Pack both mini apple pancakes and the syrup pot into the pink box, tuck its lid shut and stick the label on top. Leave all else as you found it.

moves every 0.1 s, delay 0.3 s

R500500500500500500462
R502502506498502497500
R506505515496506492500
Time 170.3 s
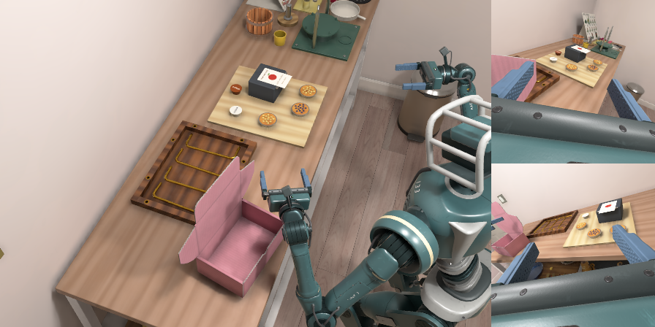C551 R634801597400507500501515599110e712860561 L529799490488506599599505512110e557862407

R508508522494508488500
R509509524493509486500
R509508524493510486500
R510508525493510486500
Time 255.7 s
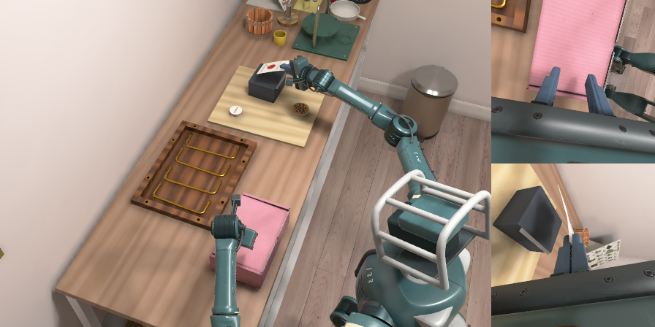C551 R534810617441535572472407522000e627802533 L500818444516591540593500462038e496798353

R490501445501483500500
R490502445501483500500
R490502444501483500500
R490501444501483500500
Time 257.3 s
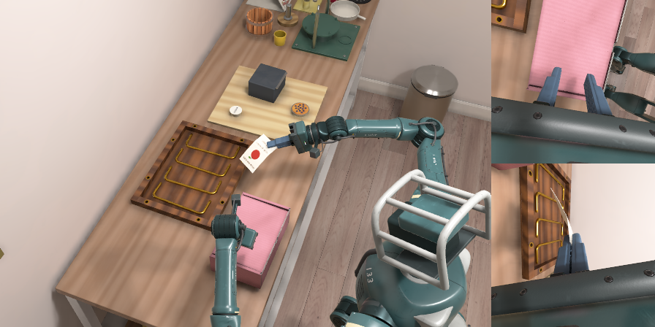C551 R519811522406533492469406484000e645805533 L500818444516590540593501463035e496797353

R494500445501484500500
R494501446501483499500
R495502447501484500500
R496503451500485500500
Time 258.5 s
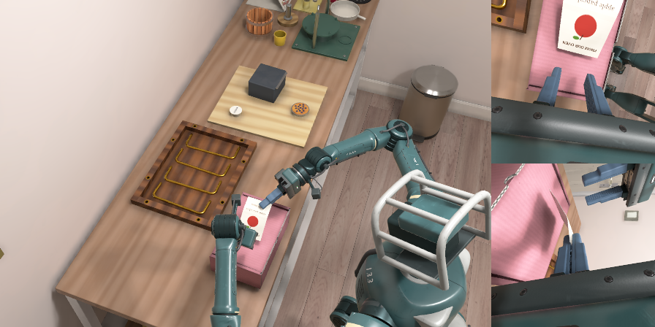C551 R513815469423534445483407467000e622807533 L500818444516590540593501463035e496797353

R499507497e499498500
R498515496 L501502502
R499519499 L505509510
R501520504 L509516519
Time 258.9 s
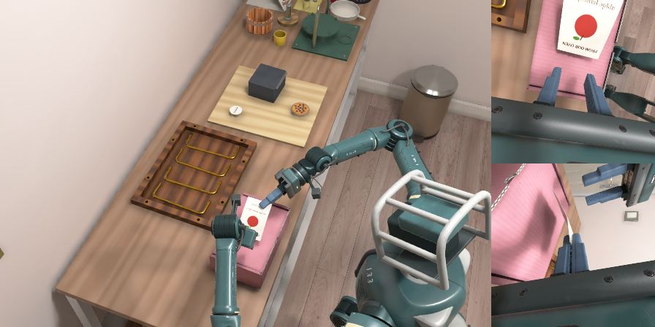C551 R513815469423534445483407467000e622807533 L500818444516590540593501463035e496797353

R502519506 L511523524499501500500
R502518504 L511526523
R501515503 L507524515
R501512501 L503521506
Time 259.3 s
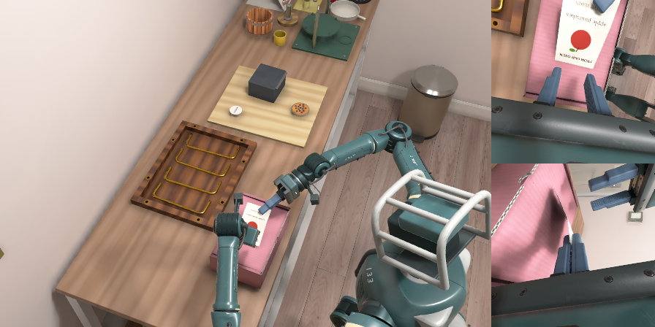C551 R513823469423534445483407467000e622810533 L502821448516590540593500462035e496798356

L500516501
R500507500 L500512500
L500507501
L499506500
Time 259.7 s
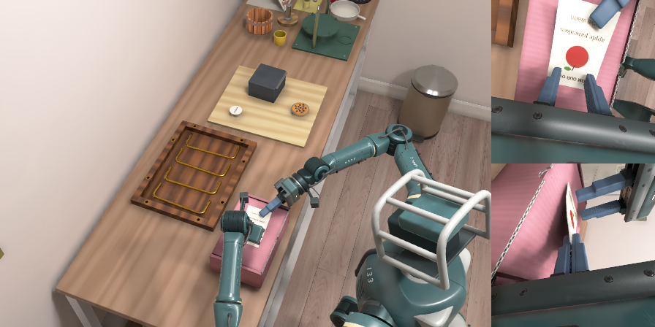C551 R513828470423534445483407467000e624813533 L506831455516591539592500462035e495803361

hold
hold
R500502501499500501510
R500499501499500501509
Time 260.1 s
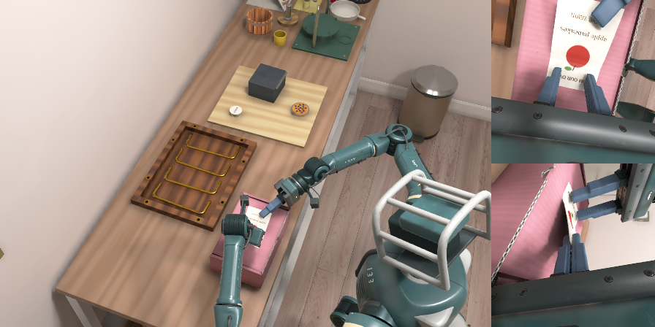C551 R513829470424535446482408466000e623812533 L506833455516590540592501462035e495804360

hold
R500499501
R504499504
R509497509
R515494514
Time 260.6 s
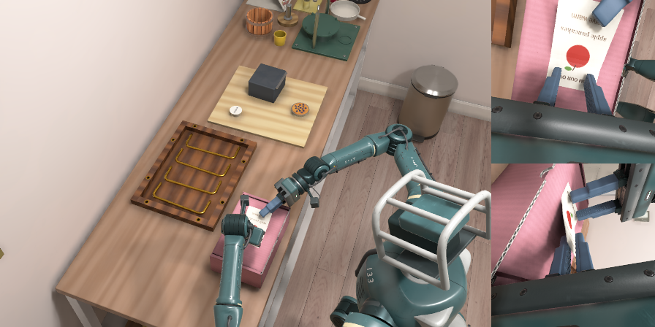C551 R514829471424535446482408466009e624812533 L506833455516590540592501462035e495804360

R517492517
R518492517
R517493515
R510496510
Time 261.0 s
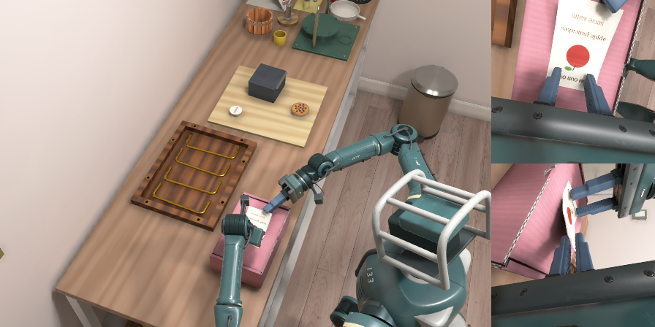C551 R517827474423534446482407467009e629813533 L506833455515590540592501462035e495804360

hold
hold
hold
hold
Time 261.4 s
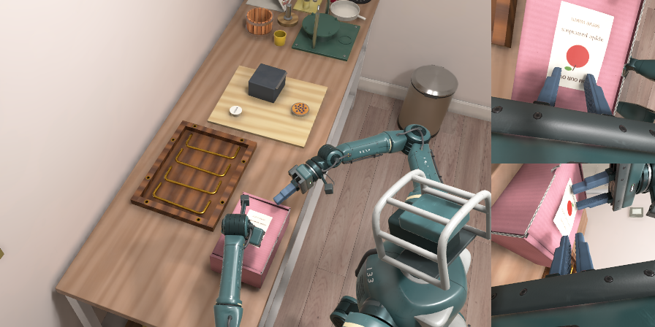C551 R524824481423534446483407467009e638813533 L506833455515590540592501462035e495804360

hold
hold
R498501501
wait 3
R503497509500500500540 L500498501
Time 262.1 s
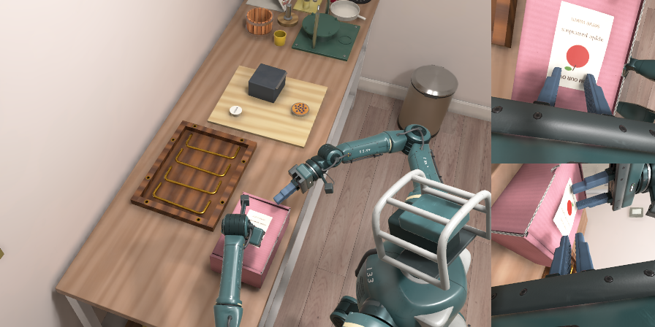C551 R524824481423534445483407467009e638813533 L506833455515590540592501462035e495804360

R507493519500500500540 L501491504
R512490527500500500540 L505490513
R514487532500500500539 L509495519
R514487534 L508502518
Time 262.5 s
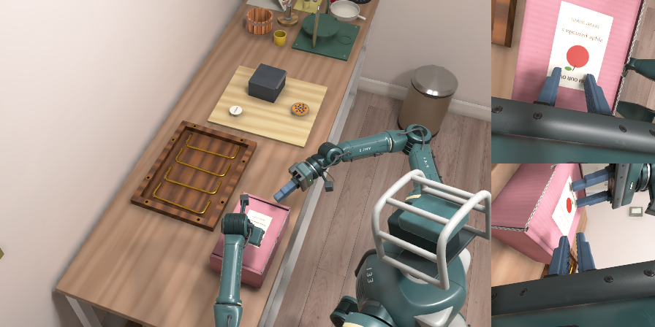C551 R525823483423534445483407467016e639813533 L506833455516591539592500462035e495804361

R513488533e515494498 L505506514
R511490526 L502509508
R507493518 L501510503
R503497509
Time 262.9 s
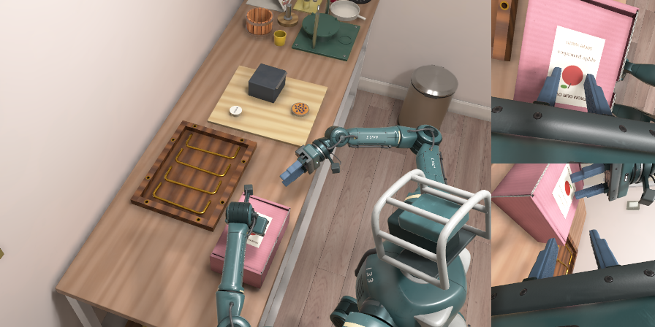C551 R531818497423534446482407467052e646813532 L509831462516591539592500462035e496802368

L501504500
L502497504
L505490510
L508491518
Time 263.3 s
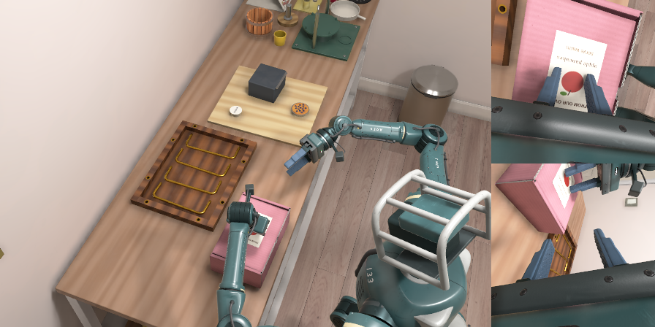C551 R534815504423534445482407467060e650811532 L509833464516590540592501462035e496803369

L509500521
L506509515
L502512507
L500508502
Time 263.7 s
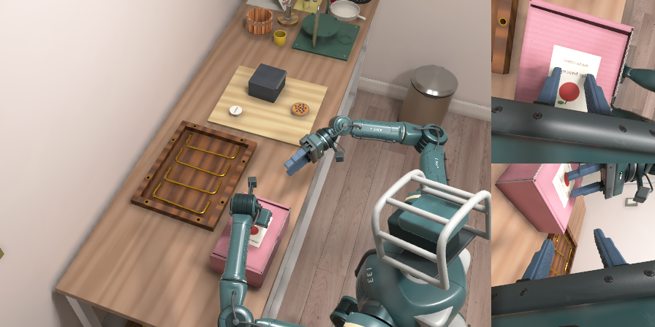C551 R534815504423534446482407467060e650811532 L512831470516591539592500462035e497801374

L500503500
L500493499
L499481497
L496470490
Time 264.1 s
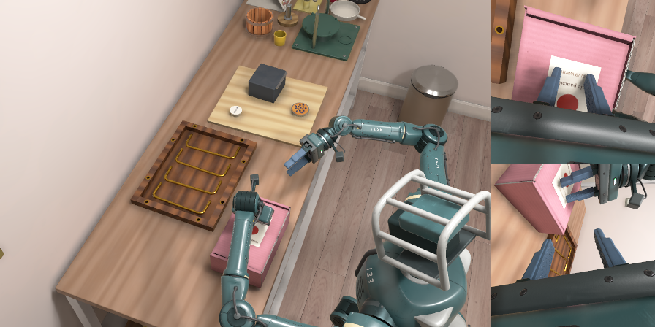C551 R534815504423534446482407467060e650811532 L513833473516590540592501462035e498802378

L493465482
L490465476
L490467475
L492473479
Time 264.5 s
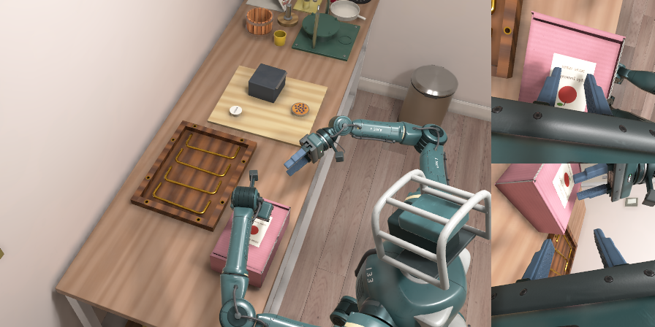C551 R533815504423534446482407467060e650811532 L511824470516591539592500462035e498799377

L494480484
L496490492
L499497498
L500500500
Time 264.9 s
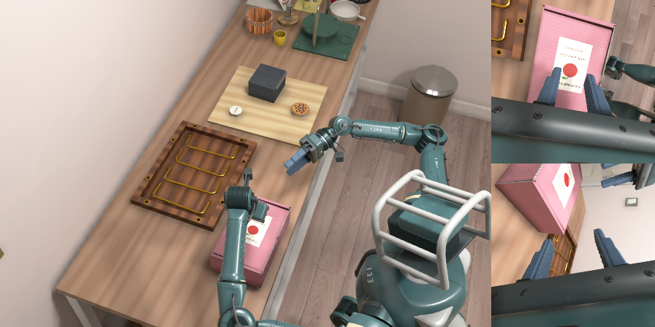C551 R533815504423534446482407467060e650811532 L508811460516591539592500462035e497793370

hold
hold
hold
R501500500
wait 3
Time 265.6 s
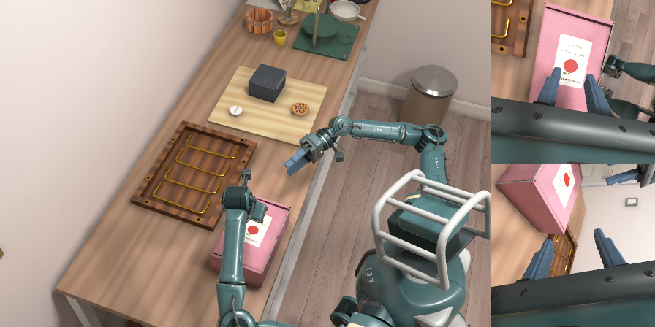C551 R533815504423534446482407467060e650811532 L507809459516591539592500462035e497792369

hold
hold
hold
hold
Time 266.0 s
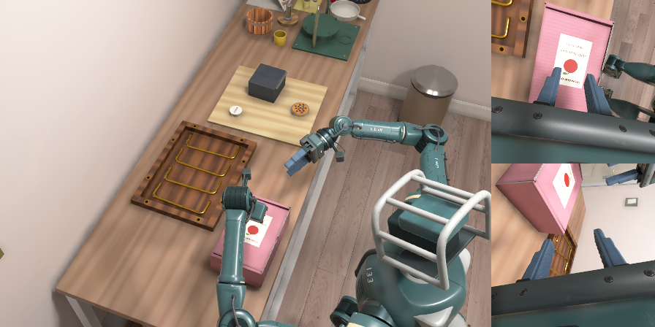C551 R534815504423534446482407467060e650811532 L507809459516591539592500462035e497792369

hold
hold
hold
hold
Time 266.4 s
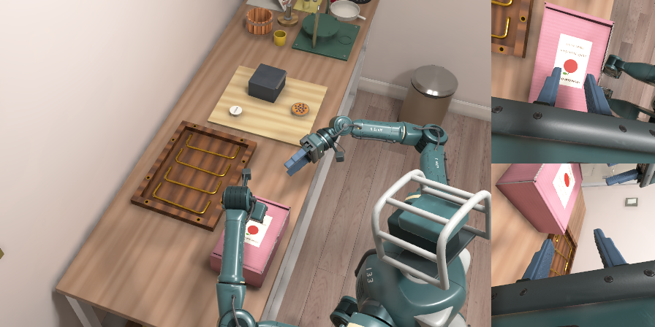C551 R534815504423534446482407467060e650811532 L507809459516591539592500462035e497792369

done
